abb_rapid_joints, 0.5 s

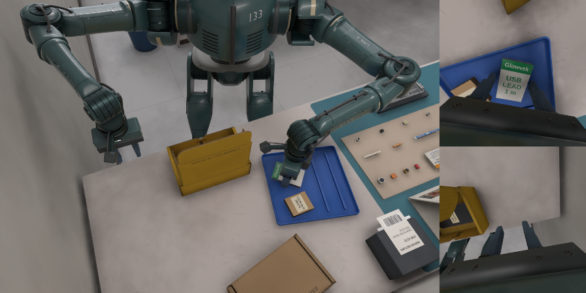R joints 121 55 -118 103 -74 84 23, 454 -281 143, 1 0 -100, 35 -94 0, 40. L joints 87 43 -96 105 86 -83 -48, 447 172 25, 0 0 -100, -94 35 0, 71. Torso joints 307. Base. Camera 864 -18 865, -52 -2 -86, -2 100 -1
T_ROB_R: MoveAbsJ [120.9,54.5,-117.9,102.7,-73.7,84.2,22.8], vmax, fine, tool0;
T_ROB_R: g_MoveTo 40.0;
T_ROB_L: MoveAbsJ [87.5,42.8,-95.7,104.7,86.3,-83.5,-48.1], vmax, fine, tool0;
T_ROB_L: g_MoveTo 70.5;
Set_torso [307.1];
Set_base [0.0,0.0,0.0];

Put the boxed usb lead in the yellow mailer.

T_ROB_L: MoveAbsJ [87.1,42.8,-95.9,104.7,85.9,-83.2,-48.0], vmax, fine, tool0;
T_ROB_L: g_MoveTo 67.5;
